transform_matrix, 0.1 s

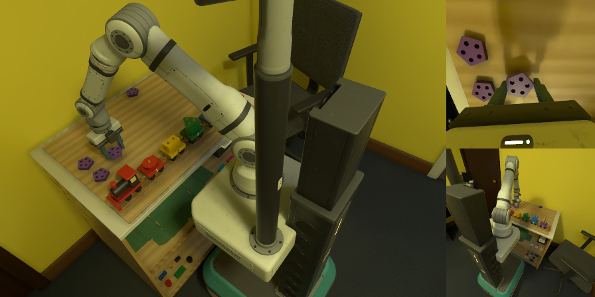R 573 178 803, 0 0 -100, 5 -100 0, 55. Base. Camera -268 459 1620, 47 -48 -74, -77 -63 -9
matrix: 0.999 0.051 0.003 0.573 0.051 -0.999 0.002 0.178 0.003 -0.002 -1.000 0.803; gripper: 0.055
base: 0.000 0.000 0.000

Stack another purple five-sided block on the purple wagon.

matrix: 0.998 0.060 0.000 0.564 0.060 -0.998 0.002 0.156 0.001 -0.002 -1.000 0.846; gripper: 0.046
